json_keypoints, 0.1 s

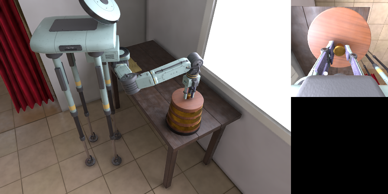R 634 -305 252, 0 0 -100, -91 -41 0, 31. Base. Camera 293 -1200 1103, 7 72 -69, 100 -8 1
{"arm": {"points": [634.4, -305.4, 371.9, 657.6, -294.9, 251.9, 611.2, -316.0, 251.9]}, "base": [0.0, 0.0, 0.000]}

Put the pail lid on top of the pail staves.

{"arm": {"points": [634.3, -306.5, 372.4, 671.0, -289.9, 252.5, 598.0, -323.1, 252.4]}}
